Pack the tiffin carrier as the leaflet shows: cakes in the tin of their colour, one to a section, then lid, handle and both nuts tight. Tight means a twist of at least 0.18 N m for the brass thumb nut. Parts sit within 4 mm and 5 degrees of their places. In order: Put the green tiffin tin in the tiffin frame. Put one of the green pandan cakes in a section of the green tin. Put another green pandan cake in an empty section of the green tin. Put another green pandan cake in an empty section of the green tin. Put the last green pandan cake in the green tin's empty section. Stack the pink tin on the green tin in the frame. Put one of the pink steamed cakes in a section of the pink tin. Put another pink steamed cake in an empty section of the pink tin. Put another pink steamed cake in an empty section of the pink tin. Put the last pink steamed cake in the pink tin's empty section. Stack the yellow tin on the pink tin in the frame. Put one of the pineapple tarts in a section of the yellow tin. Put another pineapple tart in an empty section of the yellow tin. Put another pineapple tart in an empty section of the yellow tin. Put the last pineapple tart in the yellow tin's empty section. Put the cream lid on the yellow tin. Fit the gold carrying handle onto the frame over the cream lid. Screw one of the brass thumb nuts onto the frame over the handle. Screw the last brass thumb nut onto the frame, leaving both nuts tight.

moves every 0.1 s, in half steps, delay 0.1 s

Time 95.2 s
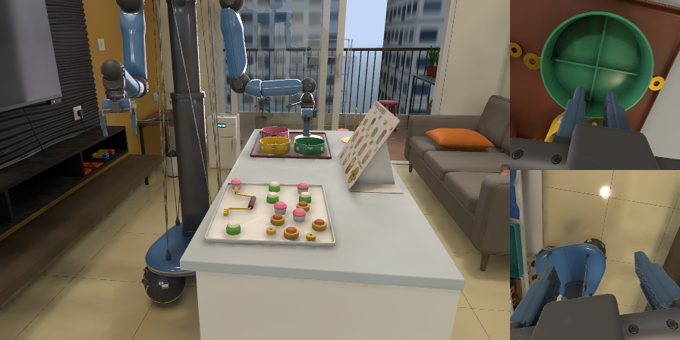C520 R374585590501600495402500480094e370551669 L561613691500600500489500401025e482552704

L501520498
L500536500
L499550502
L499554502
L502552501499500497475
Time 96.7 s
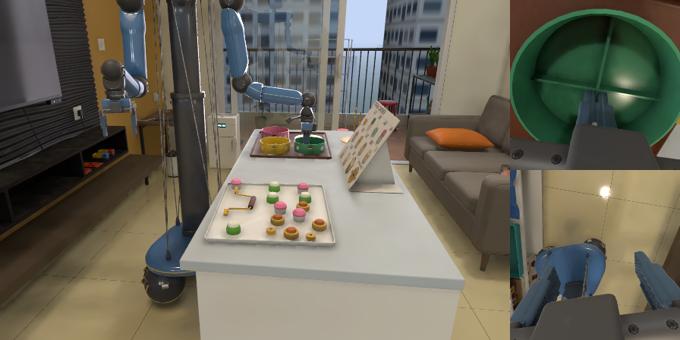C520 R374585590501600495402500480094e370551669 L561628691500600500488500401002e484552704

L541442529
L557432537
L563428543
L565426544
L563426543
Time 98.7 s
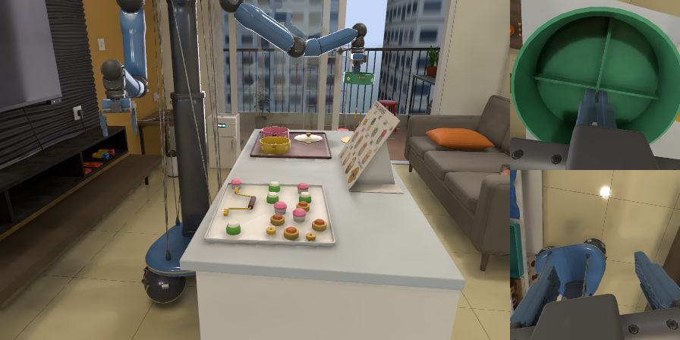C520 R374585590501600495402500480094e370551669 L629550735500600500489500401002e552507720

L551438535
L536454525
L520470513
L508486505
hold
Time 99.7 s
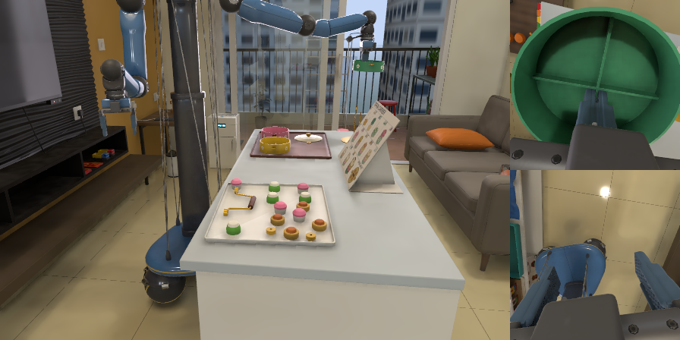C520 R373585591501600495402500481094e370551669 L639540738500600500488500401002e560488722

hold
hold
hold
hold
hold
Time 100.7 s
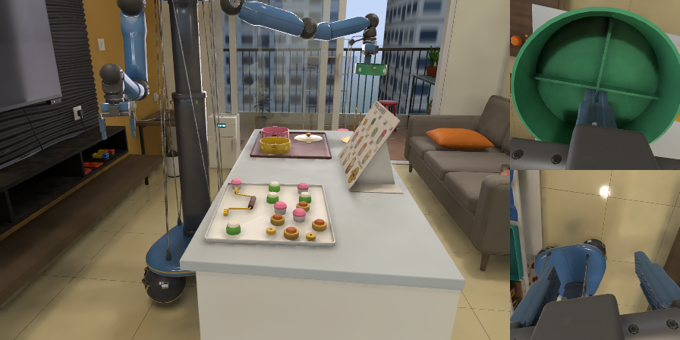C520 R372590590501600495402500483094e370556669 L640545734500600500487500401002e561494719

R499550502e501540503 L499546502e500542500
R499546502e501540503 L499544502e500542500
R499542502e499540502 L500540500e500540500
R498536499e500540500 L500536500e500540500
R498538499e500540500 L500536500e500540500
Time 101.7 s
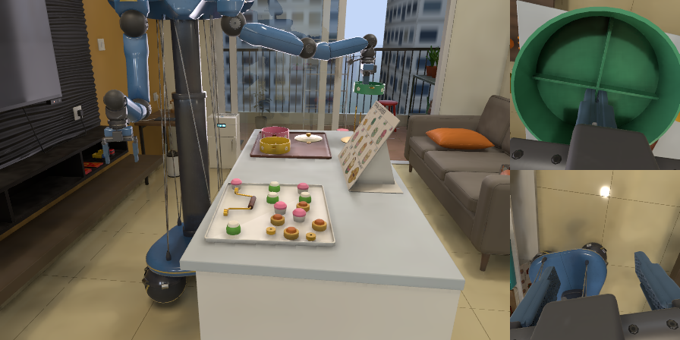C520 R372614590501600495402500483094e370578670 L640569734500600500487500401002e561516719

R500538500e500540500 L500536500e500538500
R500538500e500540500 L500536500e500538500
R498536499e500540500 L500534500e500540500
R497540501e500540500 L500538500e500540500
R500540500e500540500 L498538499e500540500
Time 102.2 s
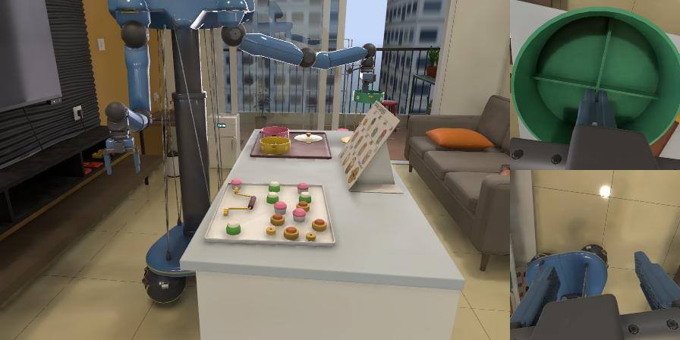C520 R372625590501600495402500483094e370589670 L640580734500600500487500401002e561527719

R500538500e500540500 L498534499e500540500
R500538500e500540500 L500536500e500540500
R497538501e500540500 L500538500e500540500
R499540502e500540500 L499538502e500540500
R500536500e501540498 L499532502e500540500
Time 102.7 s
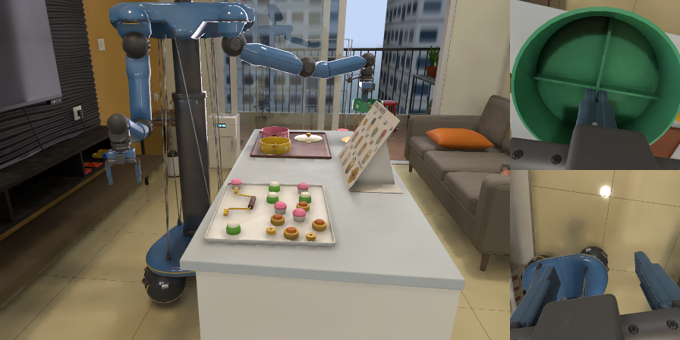C520 R372636590501600495402500483094e370600670 L640590734500600500487500401002e561538719

R500526500e500540496 L500524500e500536500
R498514499e500526496 L500514500e500524500
hold
R500502500
hold
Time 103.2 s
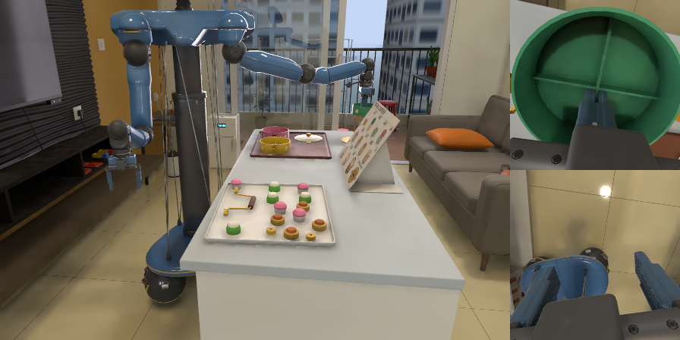C520 R372639590501600495402500483094e370605669 L640594734500600500487500401002e561543719

hold
L497498501
L492498502
L482500503499500497500
L471498505499500494500
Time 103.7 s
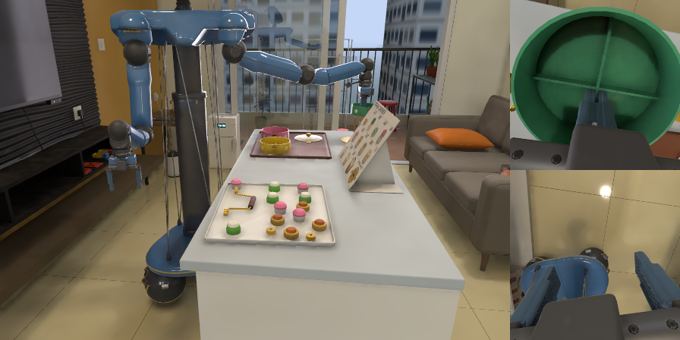C520 R373639590501600495402500483094e370605669 L638594735501600500487500401002e560548720

L461498506499500494500
L462500507500500496500
L470502507499500497500
L482504503
L492506502
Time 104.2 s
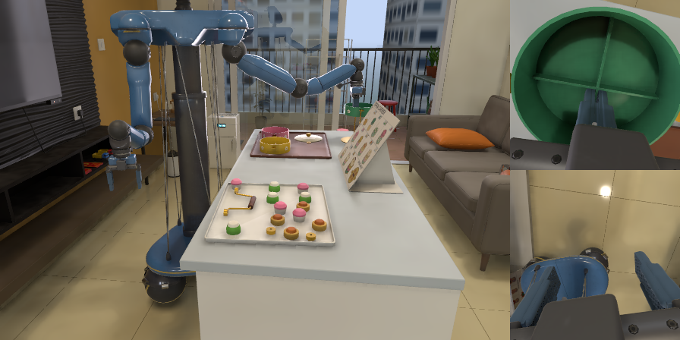C520 R372639590501600495402500483094e370605669 L630595736505600499487500401002e553561720

hold
hold
L500498500501500498500
hold
L498498499
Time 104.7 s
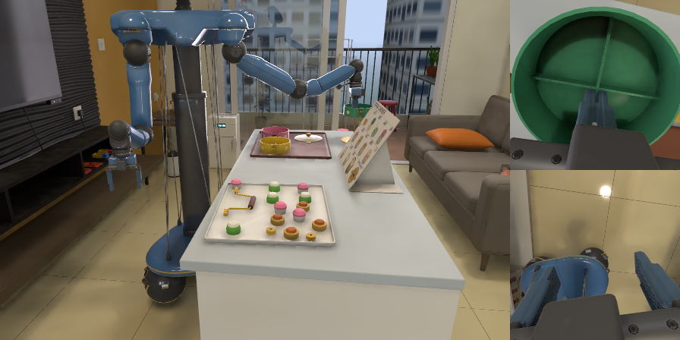C520 R372639590501600495402500483094e370605669 L629596736505600500487500401002e552562720

hold
hold
L500502500
L500504500
L500506500
L500506500
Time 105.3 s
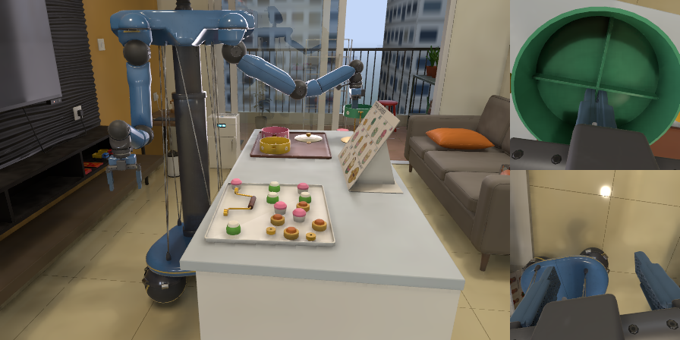C520 R372639590501600495402500483094e370605669 L629597736505600500487500401002e552563720

L500506500
L500506500
hold
hold
hold
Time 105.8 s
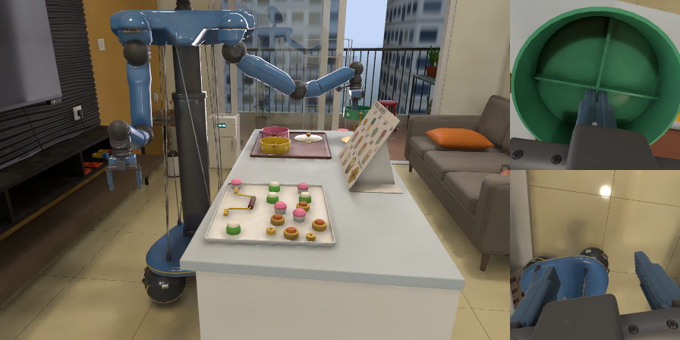C520 R372639590501600495402500483094e370605669 L630598736505600500487501401002e552563720

L497508501
L497520501
L500538500
L500554500
L500562500
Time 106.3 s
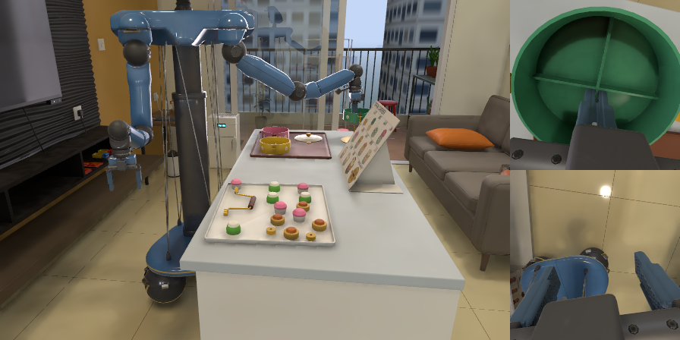C520 R372639590501600495402500483094e370605669 L629605736505600500487500401002e550566720

L500564500
L500564500
L500562500
L500554500
L497546501
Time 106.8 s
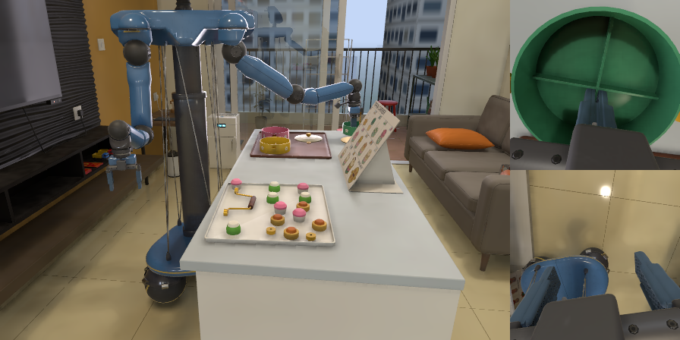C520 R372639590501600495402500483094e370605669 L630623736505600500487500401002e549568719

L497530501
L500518500500500500518
L500506500
L500500500
hold
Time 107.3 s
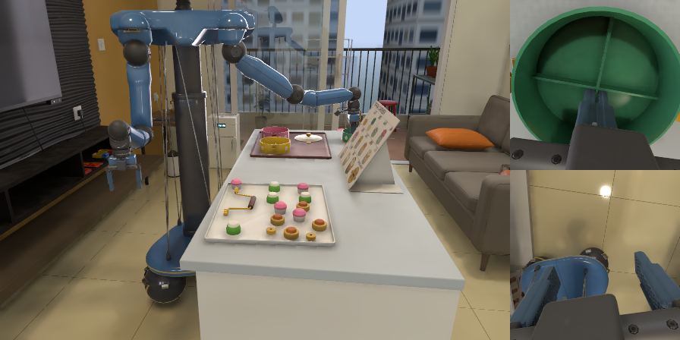C520 R372639590501600495402500483094e370605669 L629629736505600500487501401017e548568719

hold
hold
L500488500
L500470500
L498446499
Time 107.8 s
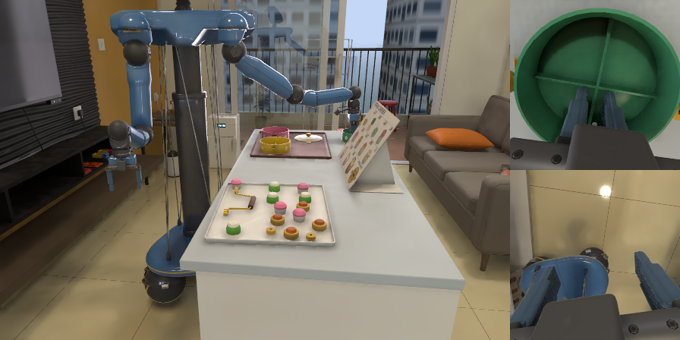C520 R372639590501600495402500483094e370605669 L630626736505600500487500401020e548568719

L495432497501498498529
L483440478499496497500
L466460452500494496500
L453482429502492494500
L444498417500490493500
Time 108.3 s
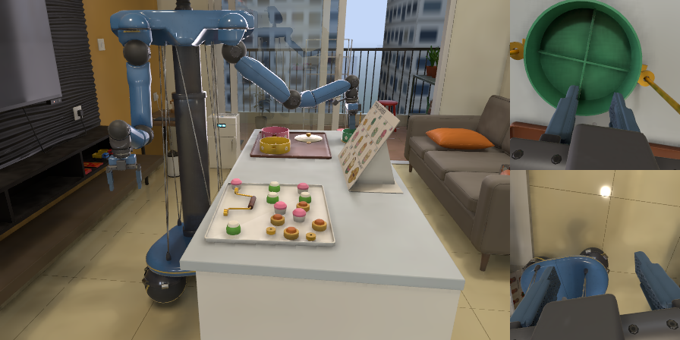C520 R372639590501600495402500483094e370605669 L623613727510600501491502400049e542578714

L440504412499490490500
L438504411498492489500
L438504411498492489500
L441504410496492488500
L441504410493490488500
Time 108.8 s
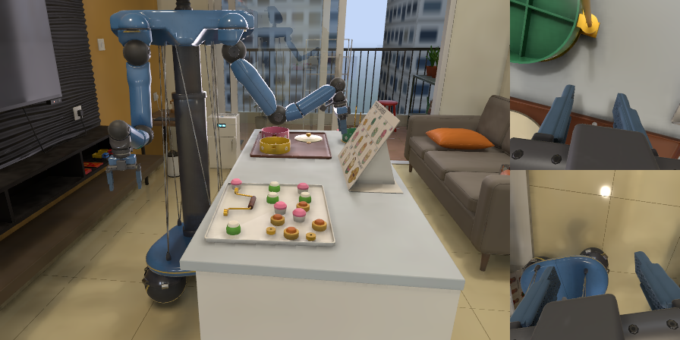C520 R372639590501600495402500483094e370605669 L606614703521598500500500400049e523594703

L441504410493490488500
L441504410492492490500
L439502409490494489500
L441502410489492491500
L440502412487492494500
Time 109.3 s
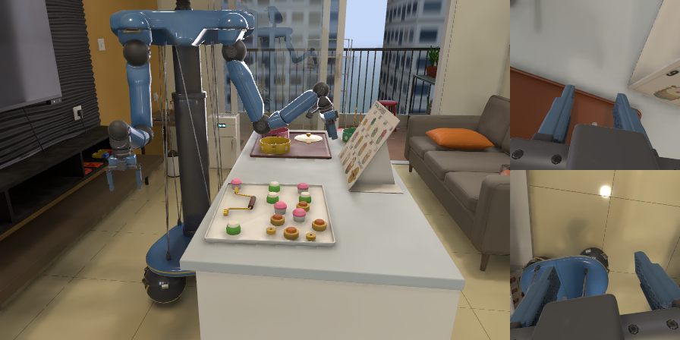C520 R372639590501600495402500483094e370605669 L589615679531595495508492401049e505602697

L438502411486494496500
L439504409485494498500
L439504409486494500500
L438502408485494502500
L437502410486494503500
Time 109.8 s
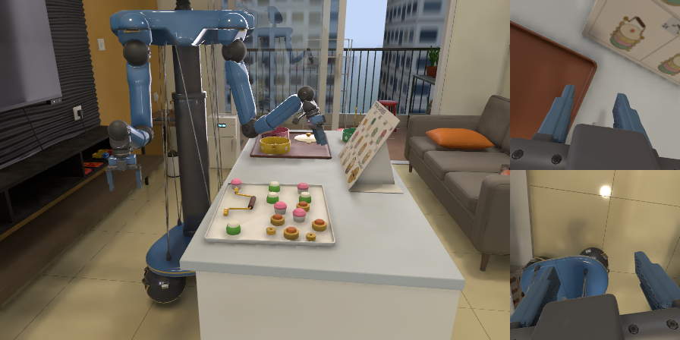C520 R372639590501600495402500483094e370605669 L572615655533593485514479403049e493605694

L437502410487494506500
L437504410487494509500
L437504410487494509500
L437504410488494511500
L437502410491494513500
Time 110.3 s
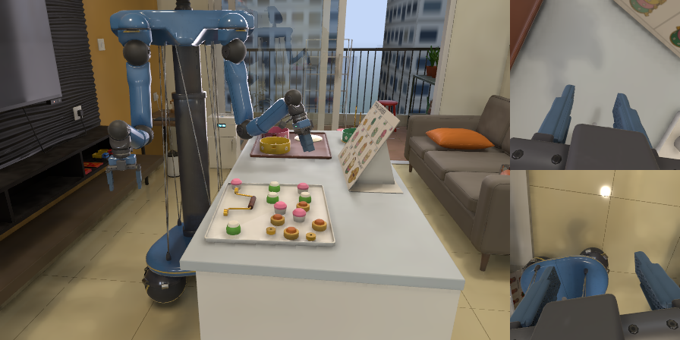C520 R372639590501600495402500483094e370605669 L554616631528593477522470407049e489605691

L437502410493494515500
L434504410496494514500
L436504411498494515500
L436502411498494515500
L435502413502494515500
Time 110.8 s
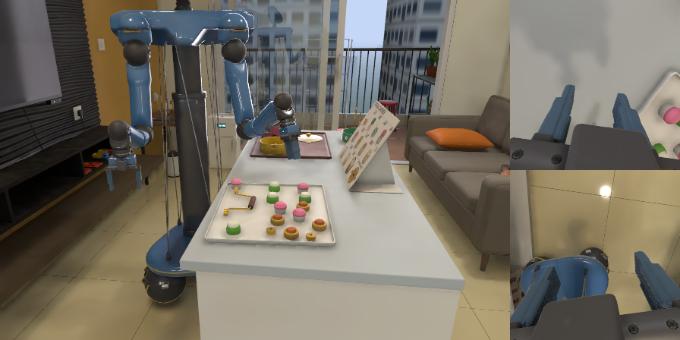C520 R372639590501600495402500483094e370605669 L535617607518595476532471410049e490603680

L435502413505492515500
L436502414506492513500
L436504414509492513500
L436502414509492513500
L435502416510492511500
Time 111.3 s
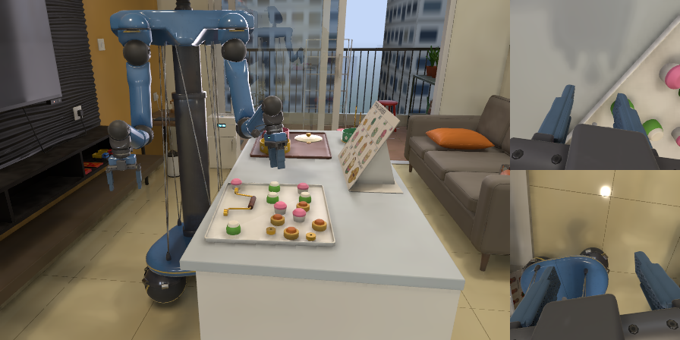C520 R372639590501600495402500483094e370605669 L517618583507598484542483411049e490595661

L435502416511492509500
L438500415511492509500
L438500415510492506500
L439502418510492504500
L442502423508492503500
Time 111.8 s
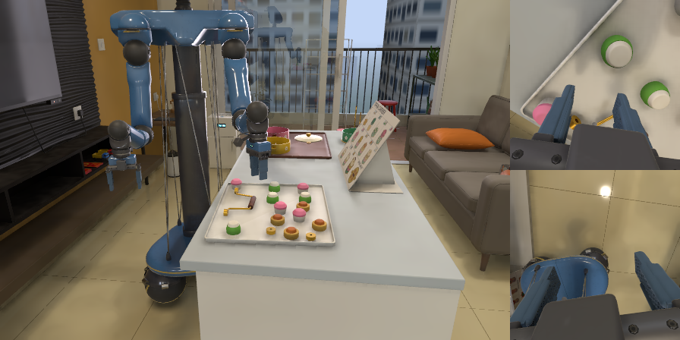C520 R372639590501600495402500483094e370605669 L499619561502600496550495414049e486581640

L450500430507492504500
L466498450505494503500
L479498470
L491500487
hold
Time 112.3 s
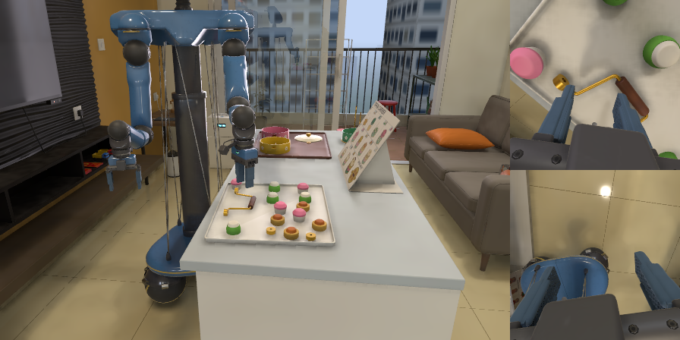C520 R372640590501600495402500483094e370605669 L490619549500600500554500416049e483568629

L503498499500500500500
hold
hold
hold
B503499500
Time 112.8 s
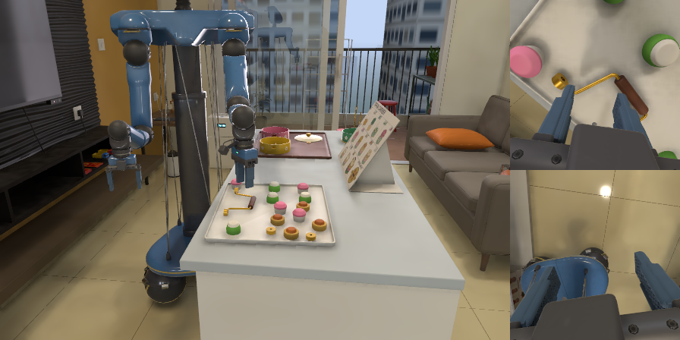C520 R372640590501600495402500483094e370605669 L490619549500600500554500416049e483567628

B507498500
B511497500
B515495500
B519494500
B523493500
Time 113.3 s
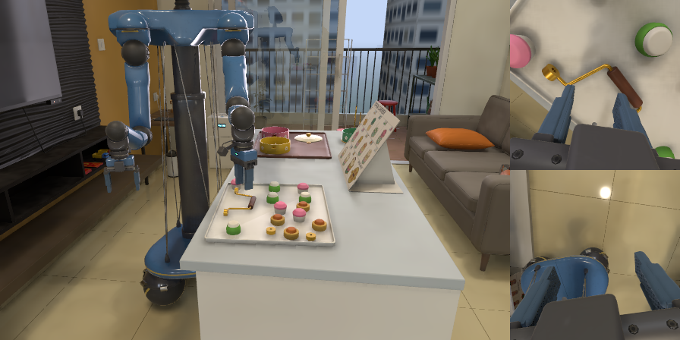C520 R372639583501600495402500483094e369605662 L489619542500600500554500416049e482567621

L498500499 B526492500
B529491500
B531490500
B533489500
B534489500
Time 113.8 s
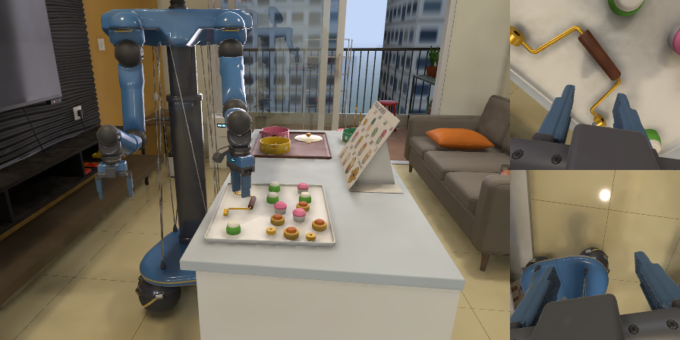C520 R369639567501600495402500483094e367605645 L487619525500600500554500416049e479567604

B534489500
B534489500
B533490500
B532490500
B530491500
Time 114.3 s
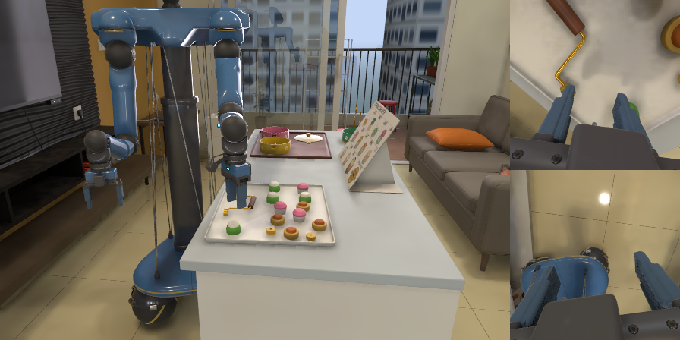C520 R367640547501600495402500483094e364605626 L484619506500600500554500416049e477567585

B528491500
B525492500
B521493500
B517495500
B514496500
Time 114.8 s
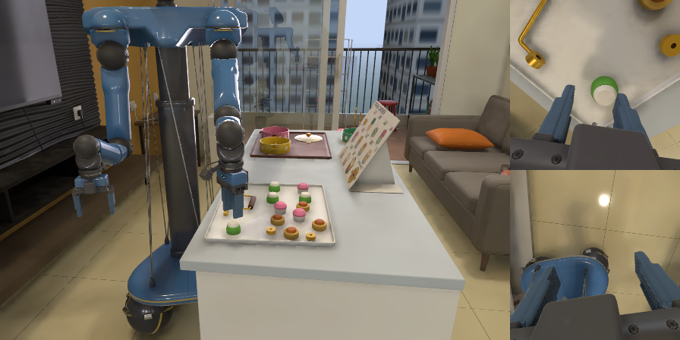C520 R365640534501600495402500483094e363605613 L482620492501600501554500416049e475567572

B509497500
B504498500
hold
hold
hold
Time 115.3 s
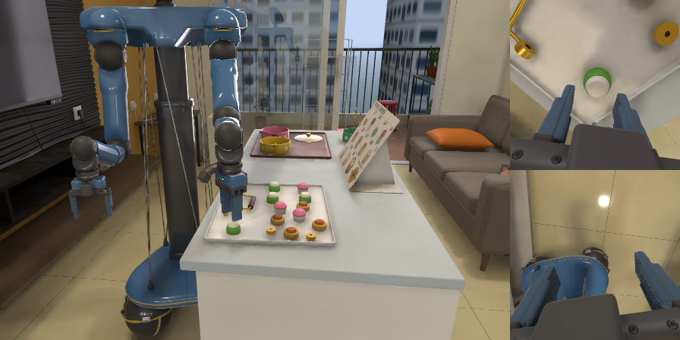C520 R364639531501600495402500483094e362605610 L482619490500600500554500416049e475567569

R500500500
hold
hold
hold
hold
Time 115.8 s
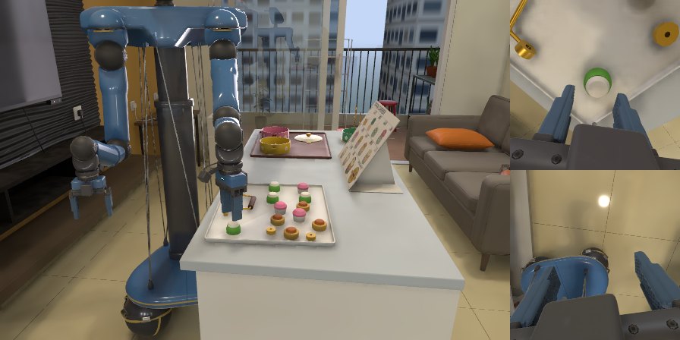C520 R364640531501600495402500483094e362605610 L482619490500600500554500416049e475567569

hold
hold
hold
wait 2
L503508499
L506518499
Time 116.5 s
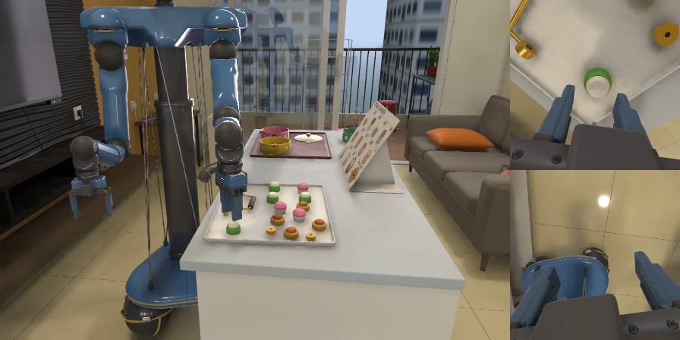C520 R364640531501600495402500483094e362605610 L482620490500600500554500416049e475567569

L506532499
L503540499500500500497
L501536498
L501522498
L500510500
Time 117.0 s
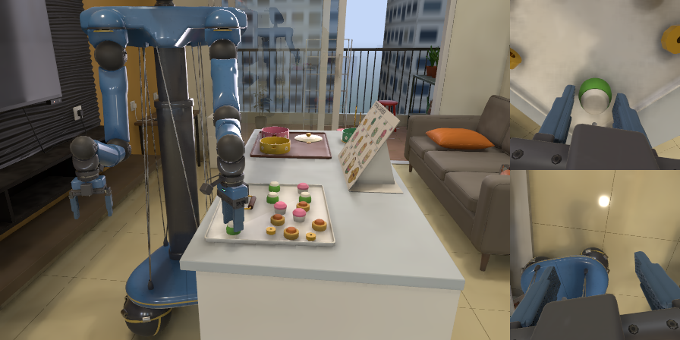C520 R364640531501600495402500483094e362605610 L483629490500600501554500416046e475566569

L499504502500500500497
hold
L500498500500500500497
hold
L500498500499500502497
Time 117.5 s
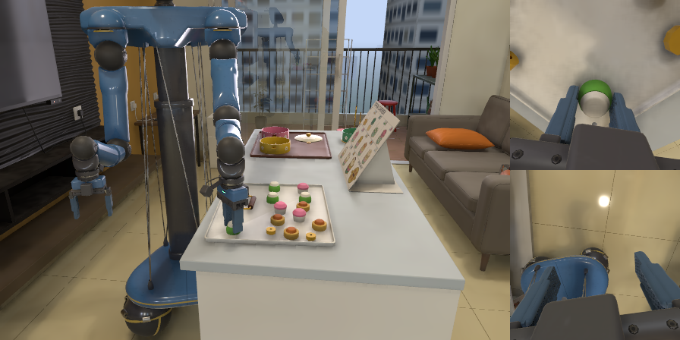C520 R364640531501600495402500483094e362605610 L483629490500600501554500416040e475566569

hold
L502500501500500500497
hold
hold
L500492500498500499497
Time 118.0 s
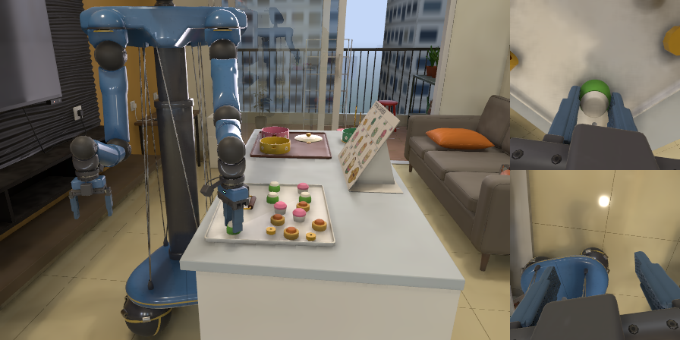C520 R364640531501600495402500483094e362605610 L483629490500600500554500416036e475567569

L500480500
L499466502
L499456502
L500464500502500501497
L498476499
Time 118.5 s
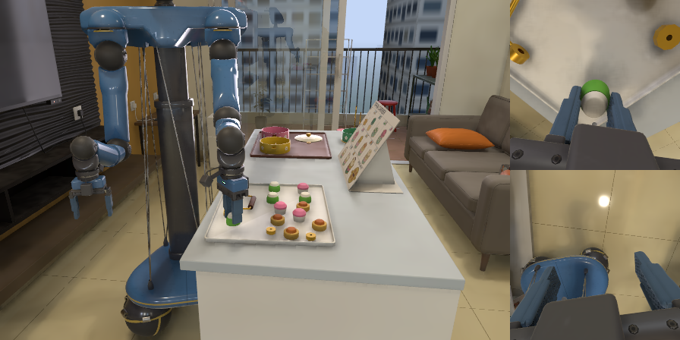C520 R364640531501600495402500483094e362605610 L483621490500600500554500416034e475567569

L500488500
L500496500
hold
hold
B497501500
L500500500500500500497 B487504500
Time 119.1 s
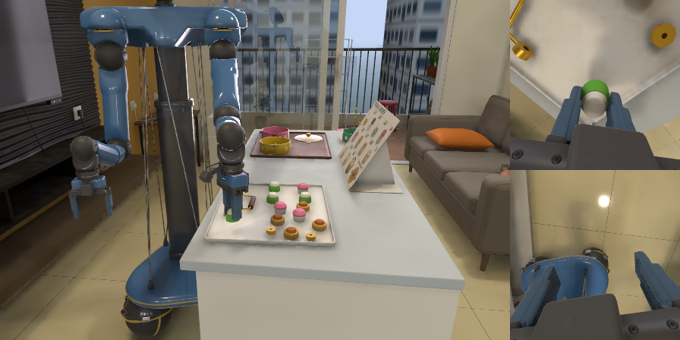C520 R364640531501600495402500483094e362605611 L483619490500600500554500416033e475566569

L501498503 B473509500
B460513500
L501490513 B450516500
B445518500
L500496504498500499500 B445518499
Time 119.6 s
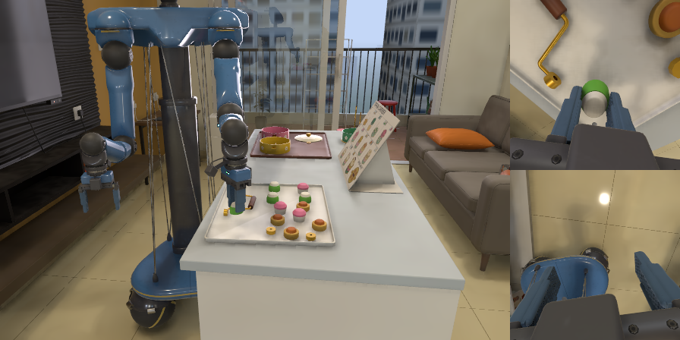C520 R367640552501600495402500483094e366605634 L486619510500600501554501416032e479566592

B449516499
L499504494 B456514500
B468511500
B481506500
hold
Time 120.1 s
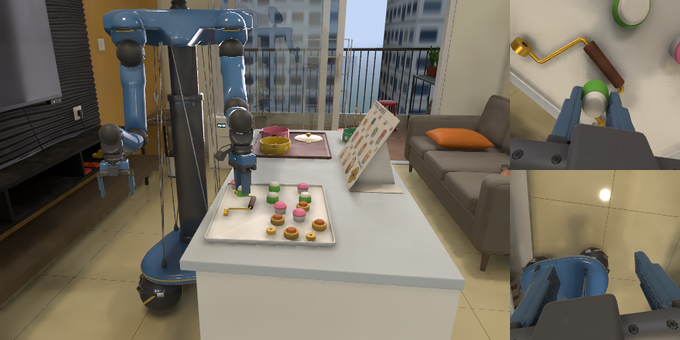C520 R371639577501600495401500483094e368605656 L489619535500600500553499416032e481567615

hold
hold
hold
hold
hold
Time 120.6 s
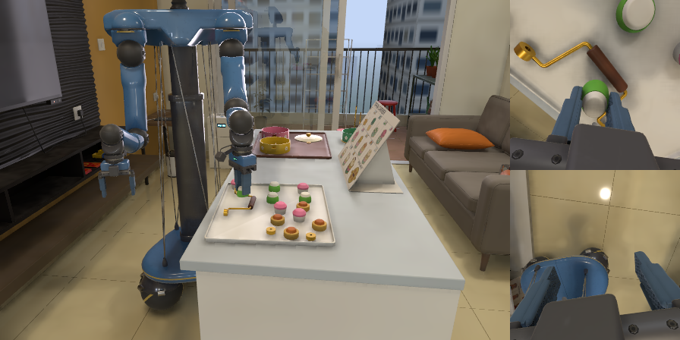C520 R370640576501600495401500483094e368605656 L489620534500600500554500416032e481567614

hold
hold
hold
hold
L507498512496500500500
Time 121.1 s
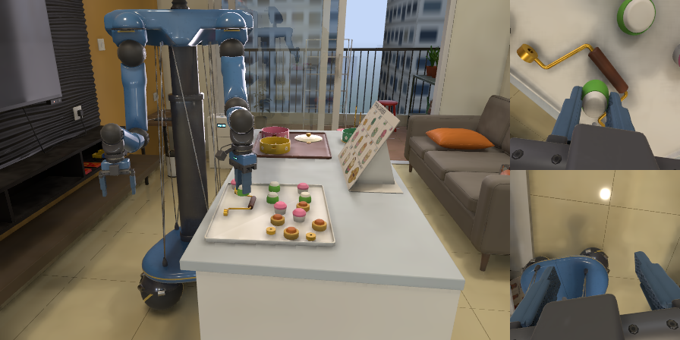C520 R371640577501600495401500483094e368605656 L489620535500600500554500416032e481567614

L517496525491500499500
L534496548489500498500
L547494563489498498500
L555494578489498498500
L562494585489500495500
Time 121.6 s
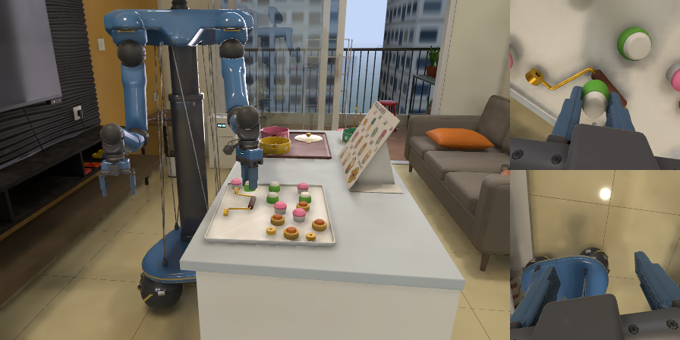C520 R371640577501600495402500483094e368605656 L497618546502600491554492416032e485583629

L564494589487500494500
L563494590489498495500
L563494590490498494500
L563494588489498491500
L564492586490498489500
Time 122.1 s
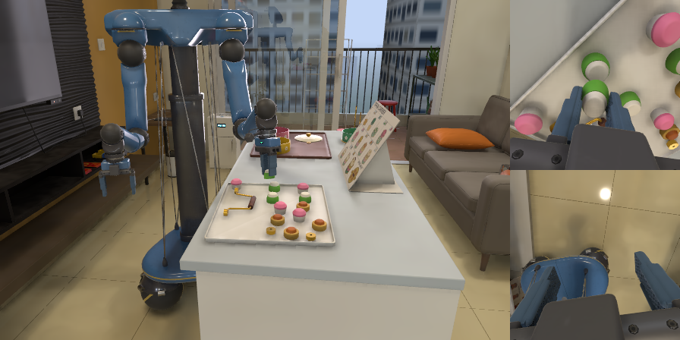C520 R371640577501600495401500483094e368605656 L515616570507598479554479419032e488597651

L565492587492498490500
L566494590493498488500
L566494590493498486500
L566492590494498484500
L564492589497498486500
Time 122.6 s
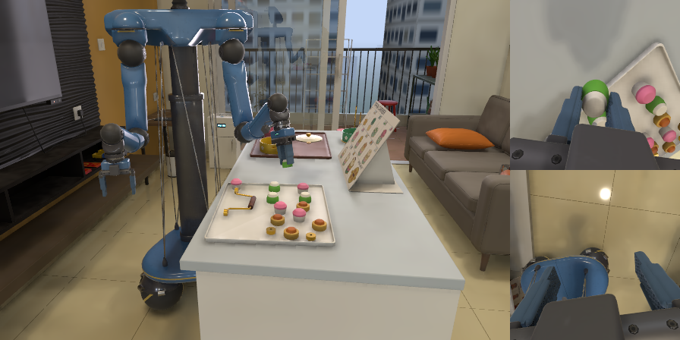C520 R371640577501600495402500483094e368605656 L533614594518594471552466422032e487603669

L566492590500496486500
L566492590500496486500
L565494591504496486500
L567494592507496485500
L567492592508496488500
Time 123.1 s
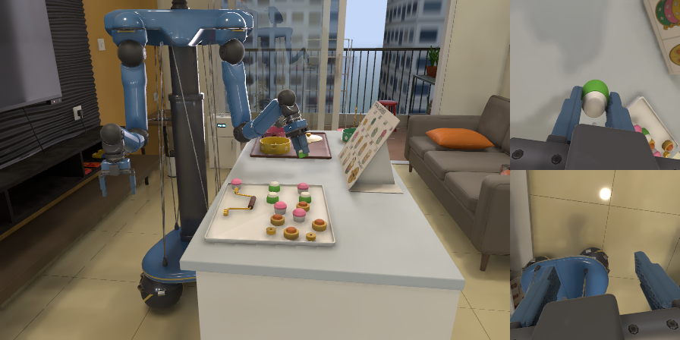C520 R371640577501600495401500483094e368605656 L552612618531591471550459423032e486605680

L564494593509496489500
L566494594511494490500
L566494594513494491500
L566492594513496494500
L564494593512496496500
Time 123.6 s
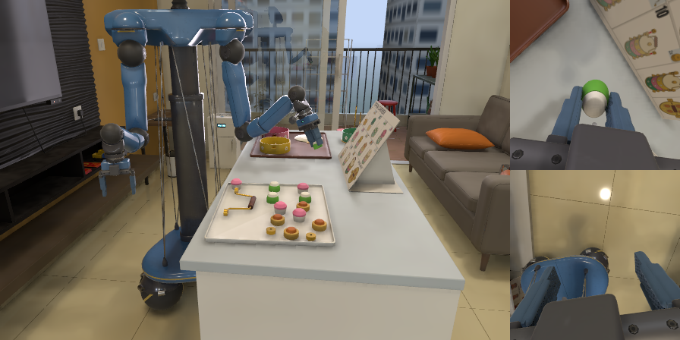C520 R371640577501600495401500483094e368605656 L570610643540590480549461422032e489605683

L563494595514494497500
L563494595514494500500
L563494595514496504500
L563494595513498506500
L561494594512496508500
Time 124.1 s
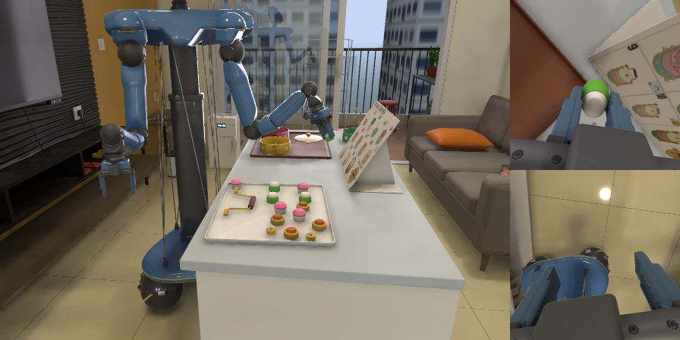C520 R371640577501600495401500483094e368605656 L587609669540591492552471420032e502602685

L561492594510496511500
L561492594509496513500
L559494593509498513500
L558494592507498514500
L557492593506498513500
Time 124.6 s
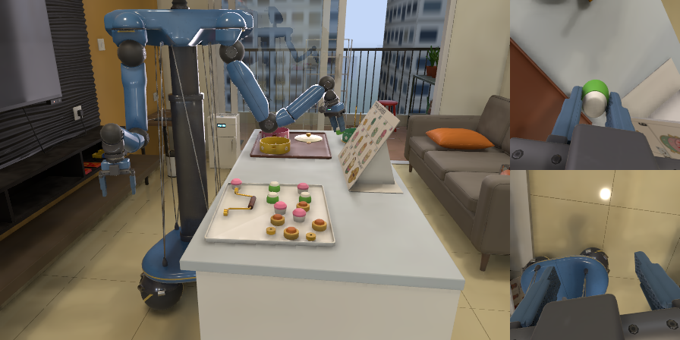C520 R371640577501600495401500483094e368605656 L604607694530596501556483419032e522593692

L558492592504498512500
L558492592501498513500
L559492590501498513500
L557496586501498513500
L548514573499498513500
